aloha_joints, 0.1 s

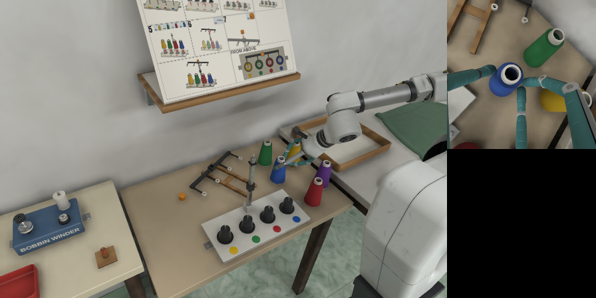R joints 85 63 -104 122 -136 54 -29, 529 -189 82, 55 14 -82, 26 -97 0, 33, tips 0 -52 200, 7 4 200, -7 4 199. Torso joints 346. Camera -61 409 787, 68 -38 -63, -48 -88 2
[1.483, 1.098, -1.821, 2.136, -2.377, 0.937, -0.498, 0.19, 0.000, -0.052, 0.200, 0.007, 0.004, 0.200, -0.007, 0.004, 0.199, 0.346]

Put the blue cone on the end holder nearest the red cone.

[1.483, 1.098, -1.822, 2.137, -2.377, 0.937, -0.498, 0.17, 0.000, -0.047, 0.200, 0.008, 0.005, 0.200, -0.008, 0.004, 0.199, 0.346]
